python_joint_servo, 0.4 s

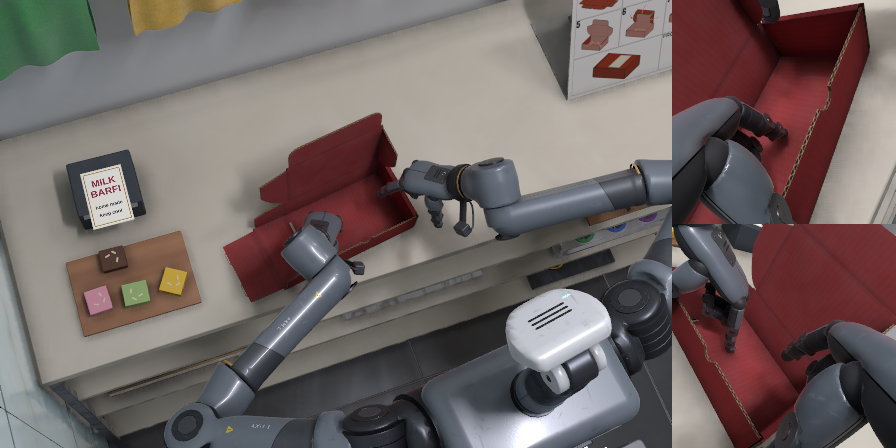R joints 55 75 -74 138 41 -47 60, 469 -64 109, -2 12 -99, 83 55 5, 72, tips 17 -13 122, 29 106 123, 6 44 75, -13 40 67. L joints 30 60 -53 128 46 -63 36, 472 99 29, -16 2 -99, -80 58 14, 70, tips 17 13 122, 29 -103 124, 6 -44 75, -13 -40 67. Torso joints 670. Base. Camera -21 435 1779, 29 -20 -94, -42 -91 6
right.servo_j([0.968, 1.310, -1.291, 2.413, 0.716, -0.823, 1.056])
right.gripper.move(0.072)
right.move_thumb(0.017, -0.013, 0.122)
right.move_index(0.029, 0.106, 0.123)
right.move_middle(0.006, 0.044, 0.075)
right.move_ring(-0.013, 0.040, 0.067)
left.servo_j([0.532, 1.040, -0.918, 2.230, 0.803, -1.107, 0.622])
left.gripper.move(0.070)
left.move_thumb(0.017, 0.013, 0.122)
left.move_index(0.029, -0.103, 0.124)
left.move_middle(0.006, -0.044, 0.075)
left.move_ring(-0.013, -0.040, 0.067)
torso.move(0.670)
base.move(0.000, 0.000, 0.000)

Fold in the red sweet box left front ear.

right.servo_j([1.068, 1.183, -1.352, 2.315, 0.978, -0.840, 0.826])
right.move_thumb(0.017, -0.013, 0.121)
right.move_middle(0.006, 0.044, 0.074)
left.servo_j([0.374, 1.157, -0.845, 2.323, 0.593, -1.013, 0.745])
left.gripper.move(0.069)
left.move_index(0.029, -0.105, 0.123)
base.move(0.000, 0.000, 0.001)
